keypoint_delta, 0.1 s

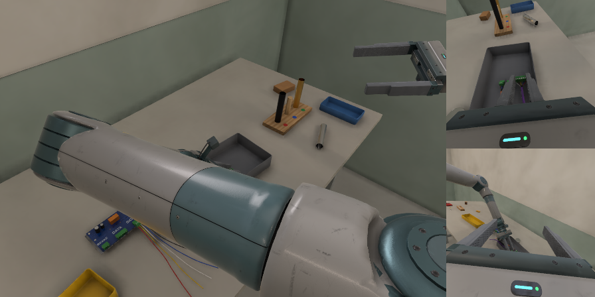R 327 319 629, -99 13 11, 9 -14 99, 128. L 49 708 677, 53 63 56, 72 1 -70, 29. Camera 759, 2 67 74, 100 -3 0

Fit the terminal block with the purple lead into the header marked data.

R500500499500500501500499501 L500431483468500532507501489
